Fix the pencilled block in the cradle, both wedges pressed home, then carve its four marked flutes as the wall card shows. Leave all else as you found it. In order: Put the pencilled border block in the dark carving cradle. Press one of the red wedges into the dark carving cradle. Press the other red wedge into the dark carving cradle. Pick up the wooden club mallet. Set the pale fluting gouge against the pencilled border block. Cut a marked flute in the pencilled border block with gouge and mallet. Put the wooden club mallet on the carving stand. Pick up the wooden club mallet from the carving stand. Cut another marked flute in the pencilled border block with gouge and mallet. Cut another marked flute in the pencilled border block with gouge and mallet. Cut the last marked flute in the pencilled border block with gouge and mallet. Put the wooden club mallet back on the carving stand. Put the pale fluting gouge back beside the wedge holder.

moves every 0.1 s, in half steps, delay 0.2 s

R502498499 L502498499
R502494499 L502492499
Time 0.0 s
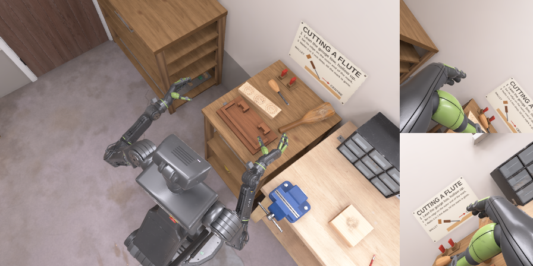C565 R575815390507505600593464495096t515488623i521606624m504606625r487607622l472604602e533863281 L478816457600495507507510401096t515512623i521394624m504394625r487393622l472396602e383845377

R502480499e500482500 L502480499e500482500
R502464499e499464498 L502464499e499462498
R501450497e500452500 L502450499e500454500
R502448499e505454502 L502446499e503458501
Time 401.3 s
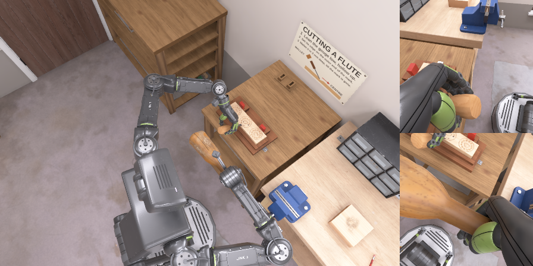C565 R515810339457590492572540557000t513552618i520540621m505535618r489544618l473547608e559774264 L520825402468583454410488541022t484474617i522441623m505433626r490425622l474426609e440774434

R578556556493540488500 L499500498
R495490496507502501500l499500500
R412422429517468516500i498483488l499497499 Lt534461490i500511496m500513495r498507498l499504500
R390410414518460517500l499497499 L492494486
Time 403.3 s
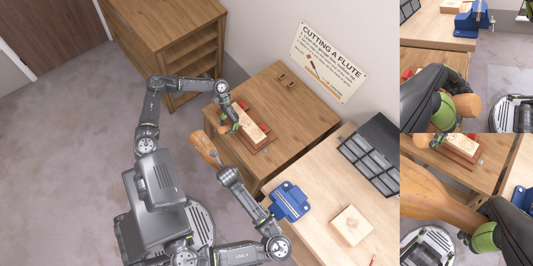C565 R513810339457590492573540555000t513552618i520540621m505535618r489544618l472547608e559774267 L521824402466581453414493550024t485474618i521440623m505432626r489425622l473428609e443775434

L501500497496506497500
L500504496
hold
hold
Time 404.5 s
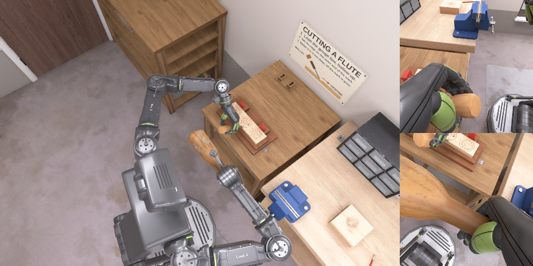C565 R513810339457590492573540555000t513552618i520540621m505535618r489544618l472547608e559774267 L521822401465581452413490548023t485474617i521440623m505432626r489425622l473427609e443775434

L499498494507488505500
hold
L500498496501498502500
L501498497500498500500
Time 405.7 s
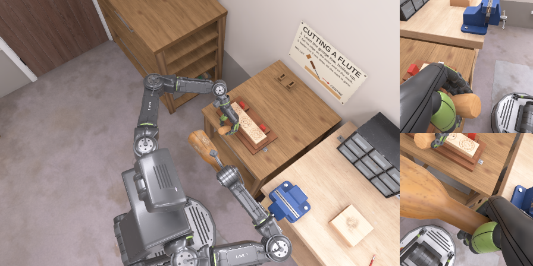C565 R513810339457590492573540555000t513552618i520540621m505535618r489544618l472547608e559774267 L521823400468584455409486539023t484474617i521440623m505432626r490425622l473427609e440773434

L498506496
Lm500513495r500503500l499504500
hold
hold
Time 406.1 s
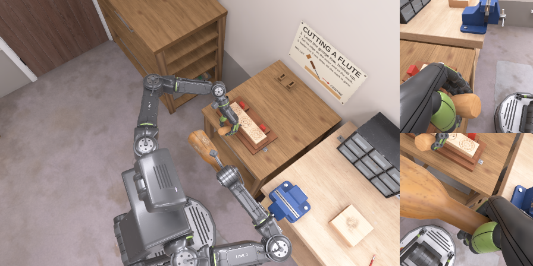C565 R513810339457590492573540555000t513552618i520540621m505535618r489544618l472547608e559774267 L521825400470585456409488540023t485474617i521440623m505432626r490425622l473427609e440774434

hold
L499498498
L501500497
L501500497
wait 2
L496498497
L494498497
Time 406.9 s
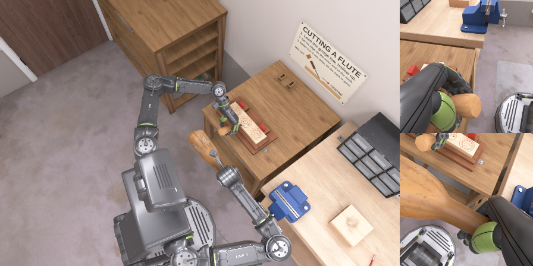C565 R513810339457590493573540555000t513552618i520540621m505535618r489544618l472547608e559774267 L521825400470585457409488540023t485474617i521440623m505432626r490424622l473427609e440774434

hold
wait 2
L496496497
L494496497
hold
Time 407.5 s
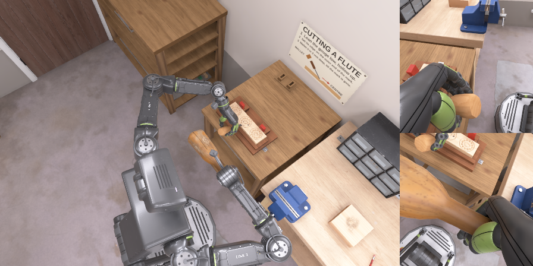C565 R513810339457590492573540555000t513552618i520540621m505535618r489544618l472547608e559774267 L521826400470585457409488540023t484474617i521440623m505432626r490424622l473426609e439774434

hold
hold
R553528522502514495500
R601562548500528487500e496514509 L498500496
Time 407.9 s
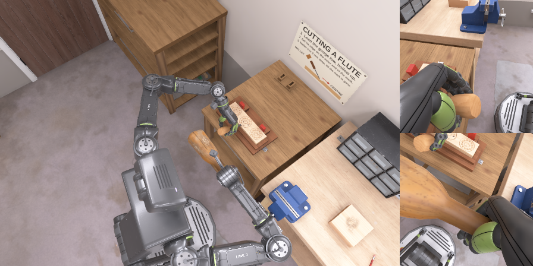C565 R513810339457590492573540555000t513552618i520540621m505535618r489544618l472547608e559774267 L520825400470585457409488540023t484474617i521440623m505432626r490424622l473426609e439774434

R617576564496540484500l499500500 Le503492501
R585558561498536488500t503526485l501500500
R500492496507502501500t504526485l499500500
R423428421515470515500i498483489l500497499 Lt534462490i500511495m499513494r498507498l499504500
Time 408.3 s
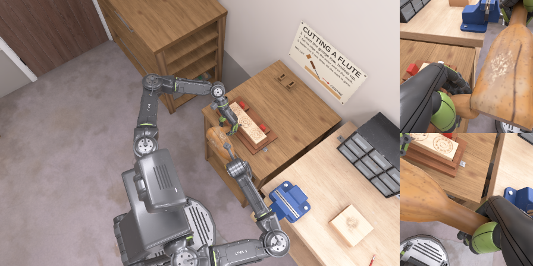C565 R530823350464593495585535540000t513551618i520538620m505534617r489544618l471548609e558776270 L521826401471585457409488539022t483474616i521441623m505433626r490424622l473425609e439774434

R400410399516460517500i497481487
R434444436513472511500i497479486l502499500
R480480479i497480486l499500500 Lt524459486i498517493m500515494r499504499l500503500
Rt503526485i497479486l501500500 Lt518458485i497520493r500502500l500503500
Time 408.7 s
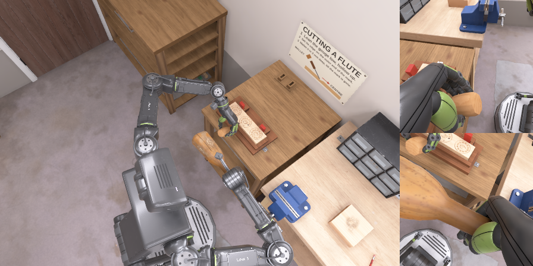C565 R517812337459591494572536559000t513551618i520539621m505535617r489544618l472547609e559775261 L520826400470585457409488540028t492476620i523437624m504431626r488426622l473428609e439773434

Lt515458484
Lt515459485i498521492l500502500
Lt515459485r501503499l500502500
Lt515460486r501504499l500502500
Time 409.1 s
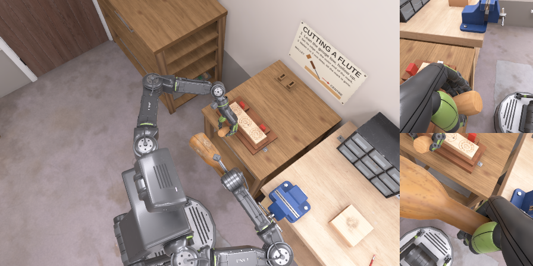C565 R517811337458590493571538560000t513552618i520540621m505535617r489544618l472547609e559775260 L520826401470585456409488540028t492476620i520436624m504431626r488426622l473431609e439773434

hold
L498494496t517461487i500517493r500504499l500503500
hold
Lt517462488l501504499
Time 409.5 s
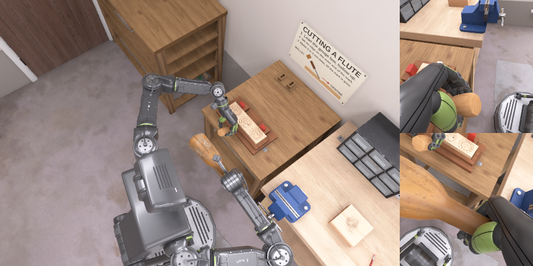C565 R517811337458590493571538560000t513552618i520540621m505535617r489544618l472547609e559775260 L520826400470585456409488540025t487475618i520438623m504431626r489425622l473430609e439773434

hold
hold
L493494492
L488490491
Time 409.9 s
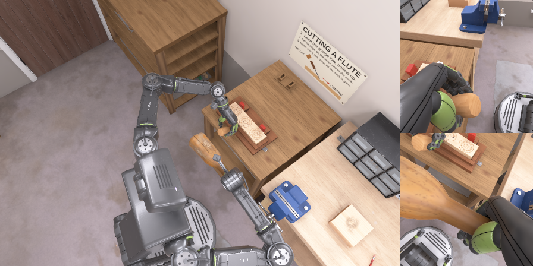C565 R517811337458590493571538560000t513552618i520540621m505535617r489544618l472547609e559775260 L520826400470585456409488540024t486474618i522440623m504432626r489424622l473429609e439773434

L492486493i499514495r501504499l500504500
L499486498
L505490502
L508494502
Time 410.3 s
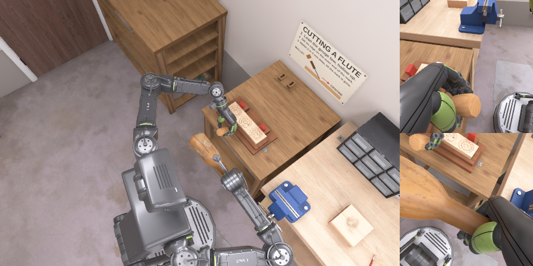C565 R517811337458590493571538560000t513552618i520540621m505535617r489544618l472547609e559775260 L518824399470585456409488540023t485474618i522440623m504432626r489424622l473428609e437773434

hold
hold
hold
hold
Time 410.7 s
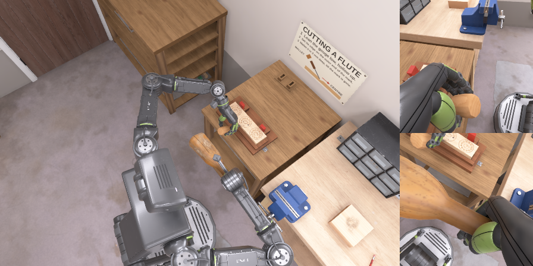C565 R517811337458590493571538560000t513552618i520540621m505535617r489544618l472547609e559775260 L520823400470585456409488540023t485474617i522440623m505432626r490424622l474428609e438772434

hold
L499498498
hold
L499498498
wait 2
L499492498
L499488498
L501490497502498499500
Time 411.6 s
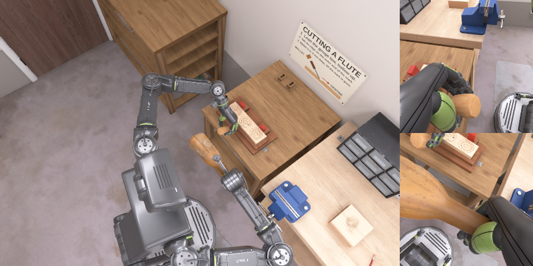C565 R517811337458590493571538560000t513552618i520540621m505535617r489544618l472547609e559775260 L520824400470585456409488540023t485474617i522440623m505432626r490424622l474428609e438773434

L504496498501498497500m501514495r501503500l499504500
L504500500501498497500
L503502501501498497500
L501504497
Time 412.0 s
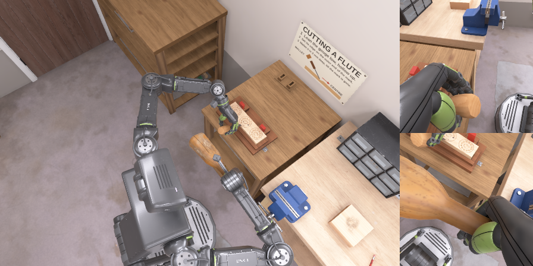C565 R517811337458590493571538560000t513552618i520540621m505535617r489544618l472547609e559775260 L520823401471585456409489539022t485474617i522441623m506432626r491423622l473428609e438772434

L498506496
hold
L499500498
hold
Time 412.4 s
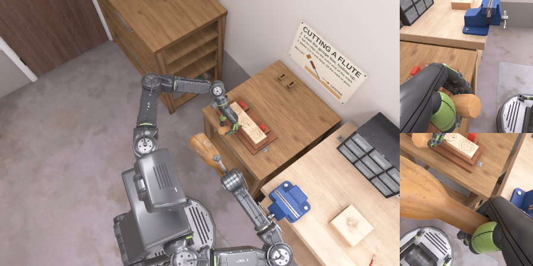C565 R516811337458590493571538560000t513552618i520540621m505535617r489544618l472547609e559775260 L521824401472586457408490538022t484473617i522441623m507432626r491423622l473428609e438773434

hold
L501494497501498502500
L500492496504496503500t519464490m499513495l501505500
L500492496504494503500
L500496496504494503500
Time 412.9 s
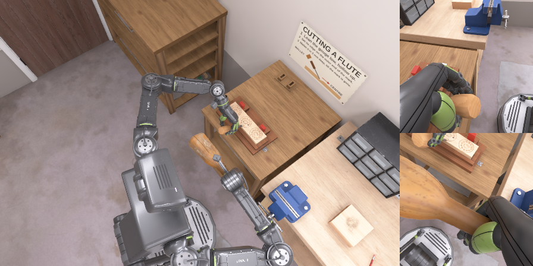C565 R517811337458590493571538560000t513552618i520540621m505535617r489544618l472547609e559775260 L521824401473586457408489537022t484473617i522441623m507432626r491423622l473428609e438773434

L500502496504496503500
L498506496
L498504496
Ll500504500
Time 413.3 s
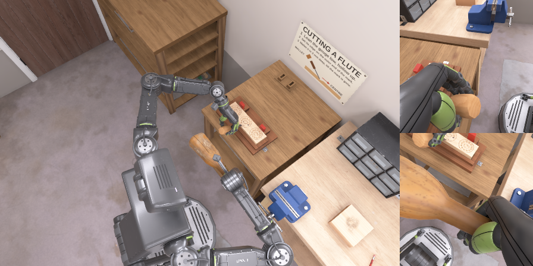C565 R516811337458590493571538560000t513552618i520540621m505535617r489544618l472547609e559775260 L521824401473587459407487534022t484473617i522441623m507432626r491423622l474428609e438772434

hold
hold
L497498499
L496498500
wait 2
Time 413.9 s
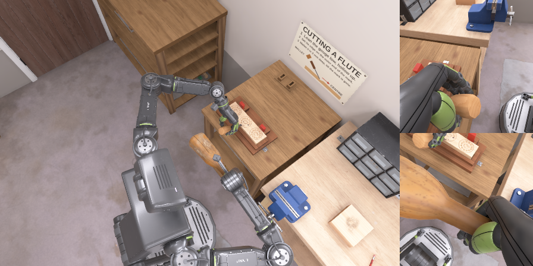C565 R517811337458590493571538560000t513552618i520539621m505535617r489544618l472547609e559775260 L521824401473587459407487534021t484473617i522441623m507432627r491423622l474428609e438772434

hold
L496498497
L495498498
L495498498
hold
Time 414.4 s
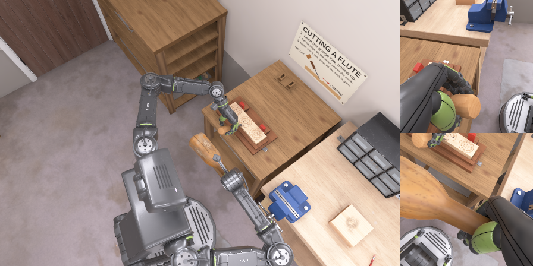C565 R517811337458590493571538560000t513552618i520539621m505535617r489544618l472547609e559775260 L521824401473587459407487534021t484473617i522441623m507432627r491422622l474427609e437772434

hold
R533518537497522499500 Li498513494l501504500
R568544575490542494500 L498500496
R587562590487550489500t504526485l499500500
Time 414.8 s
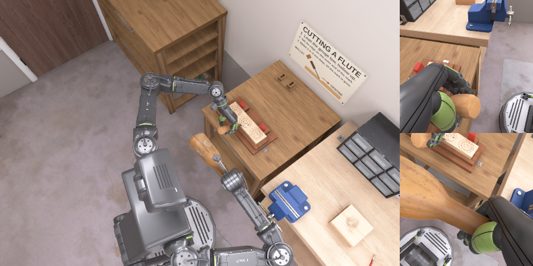C565 R517812337458590493572538559000t513551618i520539621m505535617r489544618l472547609e559775260 L520824401473587459407487534021t484473617i522441623m507432627r491422622l474427609e437772434

R572554570492540489500t503526485l501500500
R498492496507502501500t504526485l500499500e499494498 Ll500503500
R425426420517470516500i498483488l500497499
R403408400517460518500t504526486l500497499 Lt534463490i499511495m498514493r496506498l498501500
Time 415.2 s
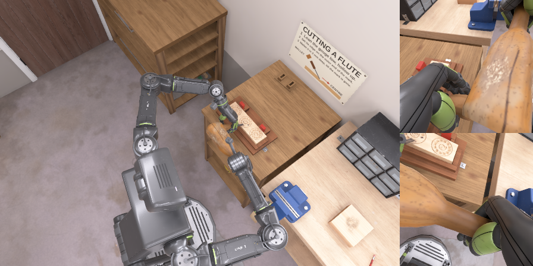C565 R530823354462592495585537538000t513550617i520537620m505534617r489544618l472551610e557777275 L521825403474587459407488534019t482472616i521442622m507432627r491421622l475425609e437772434

R438442440513474511500t503526485i497479486l501499500
R482478483
R497494504 Lt524461487i499518493r500504500l500502500
Rt504526485l499500500 L501500502498500501500t518460485i498521492m499516494r501502500
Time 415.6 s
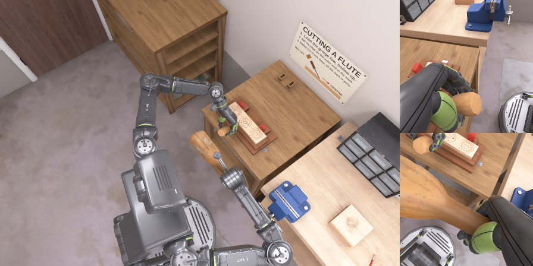C565 R516809338456590493571539558000t513552618i520540621m505535617r489544618l472547609e559774263 L520824400473587459407487534027t492475620i522436624m505430627r488423621l473426609e437772434

Lt515459485l500502500
Lt514460485l500502500
R498492492t503526485l502500499
Lt516462487i500521492r501503500l500502500
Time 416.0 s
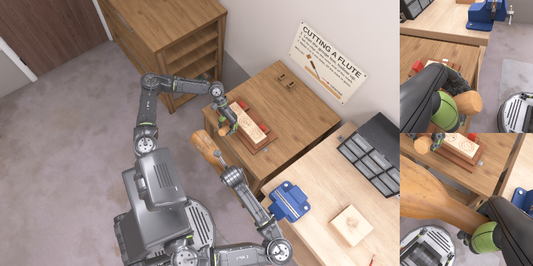C565 R516810339456589492572540557000t513552618i520540621m505535617r489544618l472547609e559774264 L520825401472586458407486534028t492475620i520435624m504430627r488424622l473428609e437772434

R501494497 L499494498
Lt517463488i500519493m501517494l500502500
hold
Lt518464489i498515494l500502500
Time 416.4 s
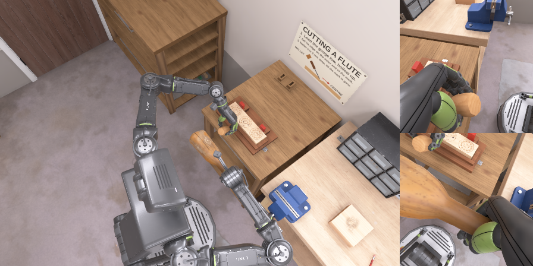C565 R516809339456589493572540557000t513552618i520540621m505535617r489544618l473547608e559773263 L520825401472586458407487534024t486473618i522438624m504430627r489422622l473429609e437772434

hold
hold
L493494492
L490490490t520465490m499514494l501503500
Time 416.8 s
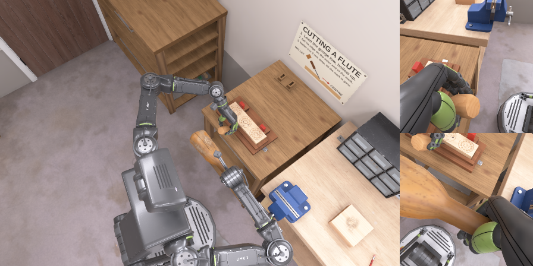C565 R516809339456589493572540557000t513552618i520540621m505535617r489544618l473547608e559774263 L520824401472586458407487534021t483472617i521441623m506431627r490421622l472430609e437772434

L492482493
L498478496
L504478500
L508480502
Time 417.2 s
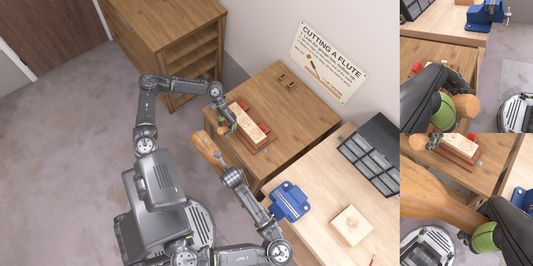C565 R516809339456589492572540557000t513552618i520540621m505535617r489544618l473547608e559774263 L519822400472586458407487534021t483472617i521441623m505431627r490422622l472430610e435772434

L505486502
hold
hold
hold
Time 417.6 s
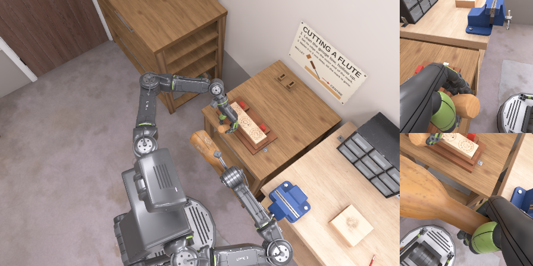C565 R516809339456589492572540557000t513552618i520540621m505535617r489544618l473547608e559774263 L520820401472586458407487534022t483472617i521441623m505431627r490422622l472430610e437771434

hold
L499498498
hold
L499498498r501505499
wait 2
L502492495502500499500
L507486492503500496500
L517478484503500494500
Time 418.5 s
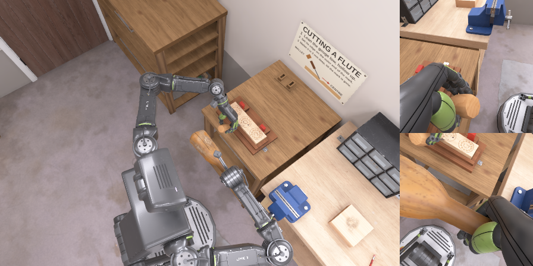C565 R516809339456589492572540557000t513552618i520540621m505535617r489544618l473547608e559774263 L520820401472586458407487534021t483472617i521441623m505431627r491422622l472430610e437771434

L527474474507498492500
L541482462509498488500
L551494452512498484500
L563512443515498481500
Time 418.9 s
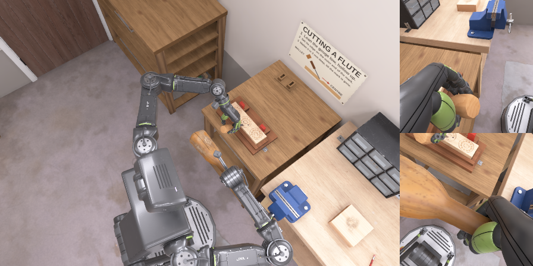C565 R516809339456589492572540557000t513552618i520540621m505535617r489544618l473547608e559774263 L524817399476588460406489533021t483472617i521441623m505431627r491422622l472430610e439771435

L572524436518498479500
L573530433517498477500e568506491
L571530434517496477500e570500487
L570532435515496478500
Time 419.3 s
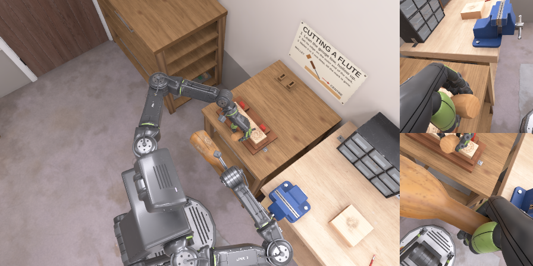C565 R516809339456589492572540557000t513552618i520540621m505535617r489544618l473547608e559774263 L538819388488594470405498531021t483472617i521441623m505431627r491422622l472430610e449771434

L569534438515496478500
L558540448515498481500
L548542463510498485500
L537546476508498489500
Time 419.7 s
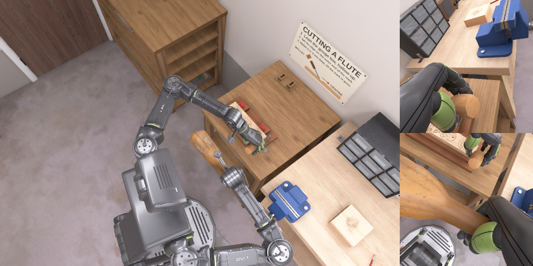C565 R516809339456589492572540557000t513552618i520540621m505535617r489544618l473547608e559774263 L554827375504598481405509530021t483472617i521441623m505431627r491422622l472431610e464773430

L530550484507498492500
L526552488506498494500
L525550491504498495500
L522544490504498495500
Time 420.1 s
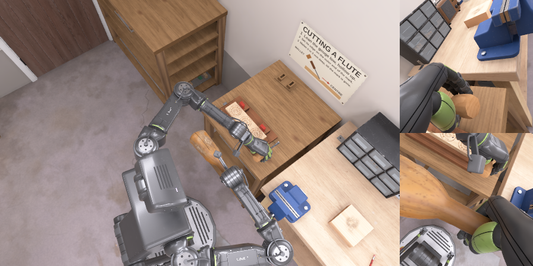C565 R516809339456589493572540557000t513552618i520540621m505535617r489544618l473547608e559773263 L563837369512598487406515530021t483472617i521441623m505431627r491422622l472431610e473779426

L518538491504500495500
L512526493503500496500
L507514496503500496500i499514494r500504500
hold
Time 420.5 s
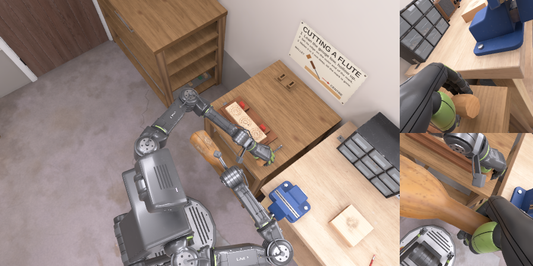C565 R516809339456589492572540557000t513552618i520540621m505535617r489544618l473547608e559773263 L568848368515598490406517529021t483472617i521441623m505431627r491422622l472431610e477786422

hold
hold
hold
L499502498
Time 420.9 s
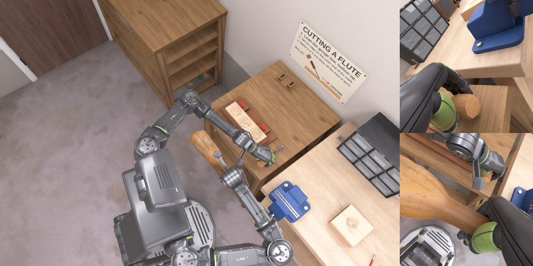C565 R516809339456589493572540557000t513552618i520540621m505535617r489544618l473547608e559773263 L569850368516598490406518529021t483472617i521441623m505431627r491422622l472431610e478788422

L499508498
L498514496
L498514496e504504495
L499510498e505498497
L499504498
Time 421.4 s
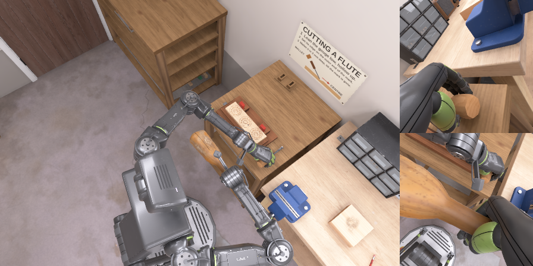C565 R516809339456589493572540557000t513552618i520539621m505535617r489544618l473547608e559773263 L569852368516598490406518530021t483472617i520441623m505431627r491422622l472431610e478789421

hold
Lt515473495i500511496m500511496r500503500
Lt505491500i500504499m500504499r500501500l500501500
L499498498500502500500t500501500i500499500m500499500r500499500l500499500
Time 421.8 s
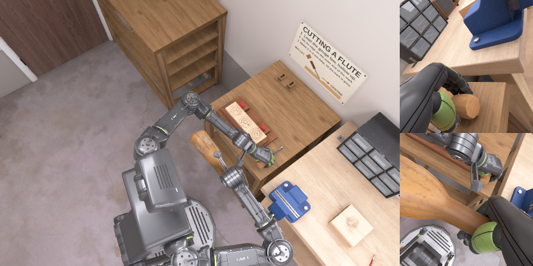C565 R516809339456589493572540557000t513552618i520539621m505535617r489544618l473547608e559773263 L570854368516598491406519530021t483472617i521441623m505431627r491422622l473431610e479789421

L499498498501506502500t500503500i499497500m500497500r500497500l500496500
L500498500503508501500t500504499i499495500m500495499r500494500l500494500
L500498500503510501500t515516504i500480501m499485498r499484499l499484500
L500498500504514503500t523517506i500477502r498487499l501489500
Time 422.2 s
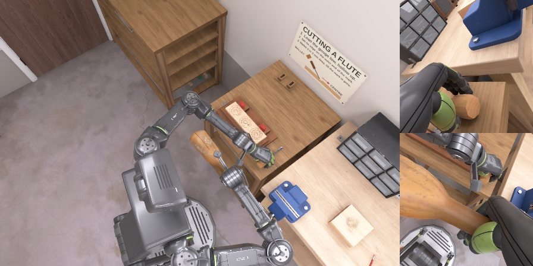C565 R516809339456589493572540557000t513552618i520539621m505535617r489544618l473547608e559773263 L569854368516598490407518531026t483475617i521439623m506430627r491420622l472429610e479788421

L500496500505516502500t524511506i501485501m499491499r498495499l501493499
L500496500506520503500t516503503m499498500r498504500l500497499
L501496502506522503500t509499501r499507500
L502496504508524502500t505499501r499507500l500498500
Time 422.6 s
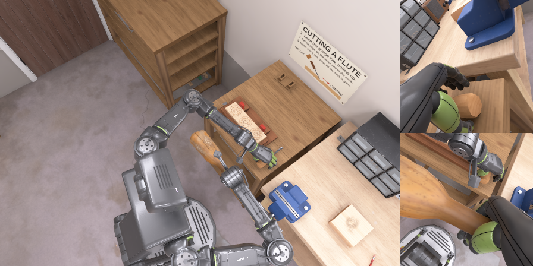C565 R516809339456589493572540557000t513552618i520539621m505535617r489544618l473547608e559773263 L570854369514599492410516541061t505492623i521417625m505415625r489407621l473416610e481784421

L500498504508526502500i500499500
L500498504509530504500
L500498504509534504500t501499500
L502496504509536504500
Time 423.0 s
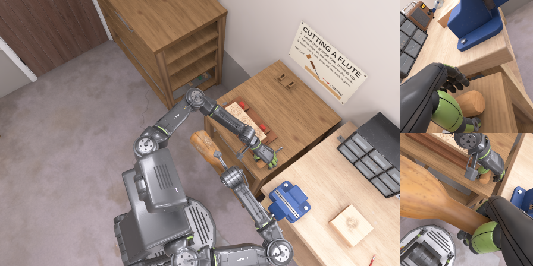C565 R516809339456589493572540557000t513552618i520539621m505535617r489544618l473547608e559773263 L570854370510599495418511557061t514491624i521416625m504415625r488415621l472413609e484780419

L502498504512540505500
L502496504512540505500
L499498503508526502500
hold
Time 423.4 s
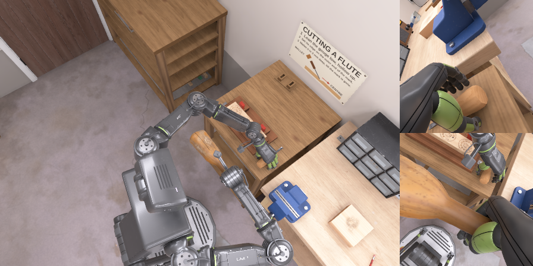C565 R516809339456589492572540557000t513552618i520539621m505535617r489544618l473547608e559773263 L571854372506600500436504577060t515490624i521416625m504415625r487415621l473413609e487784416

hold
L498496496500500500500
hold
Lt500495500i500505500m500505500r500505500l500505500
